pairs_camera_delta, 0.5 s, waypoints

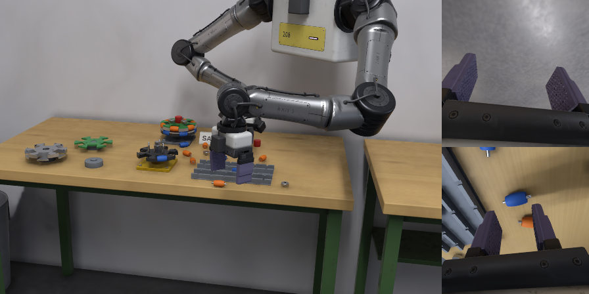R 95 -18 1922, -3 95 30, 23 -29 93, 43. L 23 57 1240, -2 95 31, 57 26 -78, 94. Base. Camera 645, 2 -95 -31

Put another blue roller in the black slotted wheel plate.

R: position x=+2 y=+46 z=+15 rotation rx=+0.2 ry=-6.5 rz=-2.2 | L: position x=+0 y=+0 z=+0 | base forward=+0 left=+0 turn_left=+0.0
